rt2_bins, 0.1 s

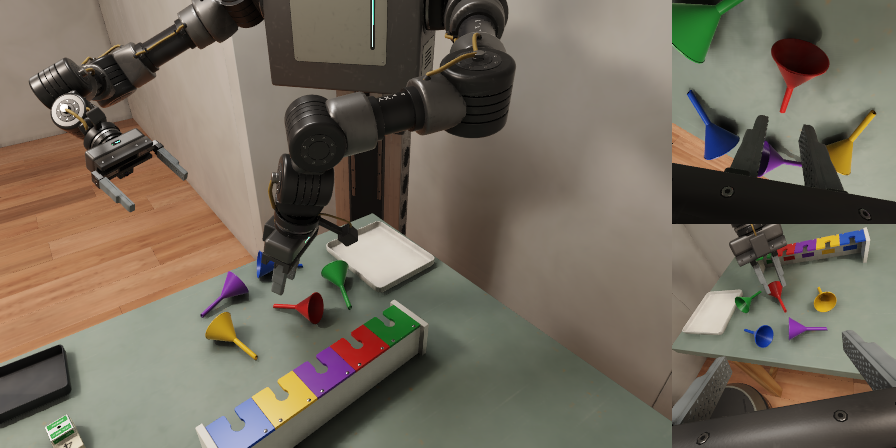R 532 -216 187, 17 84 -51, 97 -24 -7, 110. L 576 56 75, 0 -27 -96, 100 -2 0, 32. Camera 1102 373 583, -77 -32 -55, -36 93 -4

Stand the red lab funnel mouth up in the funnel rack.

0 128 128 128 128 128 128 0 128 128 126 128 128 128 181
